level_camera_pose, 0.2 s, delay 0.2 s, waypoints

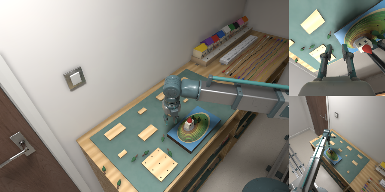R 77 714 589, 0 100 6, 98 -1 22, 30. Base. Camera 1696, -5 68 74, 100 7 0
R519678397500600506598499522030 B500500500

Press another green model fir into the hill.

R510700395501600507597500477030
